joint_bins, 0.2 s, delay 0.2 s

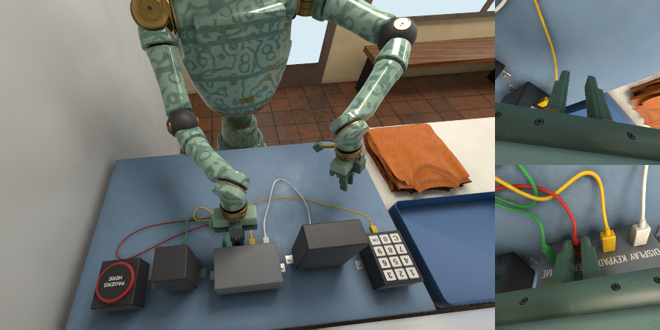R joints 46 2 -21 63 38 -103 63, 612 -171 49, 31 -6 -95, 22 98 0, 11. L joints 90 29 -112 85 91 -78 115, 552 200 87, 26 15 -95, -48 88 1, 23. Torso joints 402. Base. Camera 830 -195 709, -57 16 -80, 29 96 -2

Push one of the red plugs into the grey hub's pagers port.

134 126 131 118 133 124 125 0 128 128 128 129 128 128 129 53 128 128 128 128
